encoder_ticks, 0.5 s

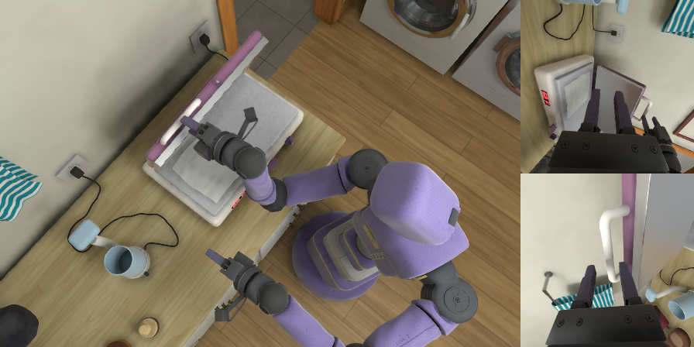R joints 69 14 13 109 -46 -100 -91, 372 -417 416, 42 -85 -31, -14 28 -95, 33. L joints 91 12 -81 84 -111 32 109, 456 -156 285, 45 -81 -38, 19 -33 93, 20. Torso joints 408. Camera 378 -51 1214, -11 -24 -96, -89 46 -1
2836,2209,2199,3287,1522,911,1015,33,3084,2187,1132,3001,783,2413,3291,20,408

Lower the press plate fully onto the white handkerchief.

2822,2240,2244,3217,1569,986,1046,33,3084,2188,1132,3002,783,2413,3291,20,408
